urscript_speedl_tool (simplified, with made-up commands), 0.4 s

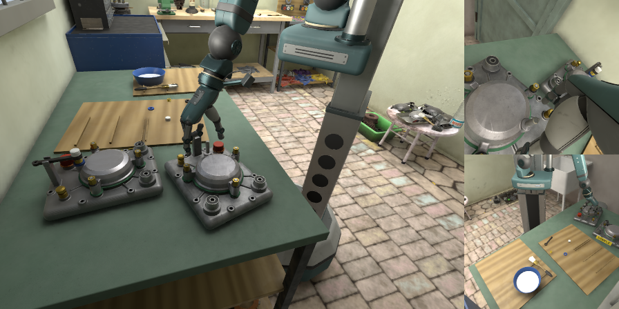R -50 349 521, 19 98 2, -80 17 -58, 56, tips 15 -2 125, 15 95 125, 6 44 74. Base. Camera 1251, 3 59 81, 100 -6 0

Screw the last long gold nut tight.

speedl(in_tool([0.034, 0.033, -0.086, -0.32, -0.51, -0.77]), a=5)
rq_move(175)
set_thumb([0.000, 0.043, 0.000])
set_index([0.001, -0.042, 0.000])
set_middle([0.000, 0.000, 0.000])
set_base([0.000, 0.000, 0.000])
